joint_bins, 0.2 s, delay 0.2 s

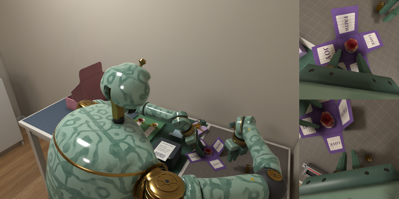R joints 96 32 -85 81 -124 101 -55, 592 -153 56, 5 13 -99, 95 -30 1, 15. L joints 80 26 -81 101 -145 72 9, 560 -4 17, 39 -43 -81, -74 -67 0, 48. Torso joints 247. Base. Camera -163 -506 779, 53 69 -49, 80 -61 1

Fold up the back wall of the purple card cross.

133 122 116 135 122 141 135 35 128 128 128 128 128 128 128 110 128 128 128 128
